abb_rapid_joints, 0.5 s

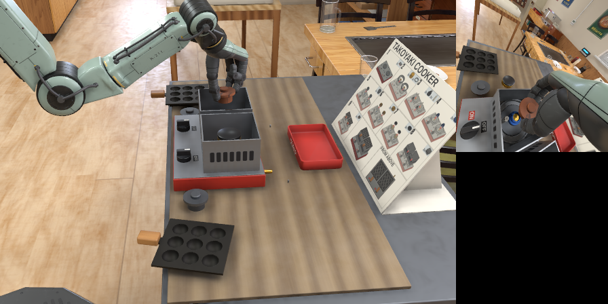R joints 14 22 98 23 -90 -34, 668 -56 164, 0 0 -100, 90 43 0, 49, tips 20 22 148, 31 91 150, 8 90 149, -13 51 68. Torso joints 705. Camera 95 -1100 719, 41 74 -53, 87 -49 0
MoveAbsJ [14.5,21.7,98.4,22.6,-89.9,-33.7], vmax, fine, tool0;
g_MoveTo 49.2;
Set_thumb [19.7,22.0,148.5];
Set_index [31.0,90.7,150.1];
Set_middle [8.2,89.9,149.2];
Set_ring [-13.4,50.8,68.1];
Set_torso [705.0];

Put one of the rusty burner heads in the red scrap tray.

MoveAbsJ [14.5,22.9,99.7,22.6,-92.5,-32.7], vmax, fine, tool0;
g_MoveTo 34.4;
Set_thumb [22.4,53.2,140.4];
Set_index [28.9,72.5,146.7];
Set_middle [8.0,75.1,145.1];
Set_ring [-13.4,52.2,67.7];
